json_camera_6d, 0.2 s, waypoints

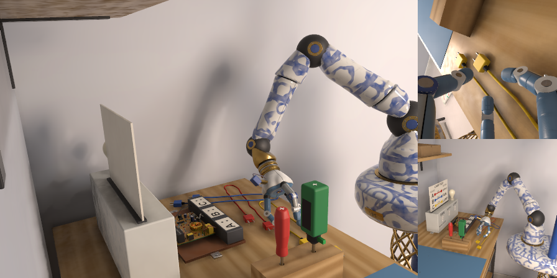R 225 219 970, 29 78 -55, -17 61 78, 43, tips 0 -29 146, 25 15 146, -25 15 146. Base. Camera 520, -6 -96 -26
{"arm": {"position": [0.225, 0.219, 0.970], "rotation": [-0.942, 0.134, -0.308, -0.166, 0.609, 0.775], "gripper": 0.043, "thumb": [0.000, -0.029, 0.146], "index": [0.025, 0.015, 0.146], "middle": [-0.025, 0.015, 0.146]}, "base": [0.000, 0.000, 0.000]}

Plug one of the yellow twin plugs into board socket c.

{"arm": {"position": [0.231, 0.224, 0.956], "rotation": [-0.942, 0.133, -0.307, -0.167, 0.609, 0.775], "gripper": 0.043, "thumb": [0.000, -0.030, 0.147], "index": [0.026, 0.015, 0.146], "middle": [-0.026, 0.015, 0.146]}, "base": [0.000, 0.000, 0.000]}
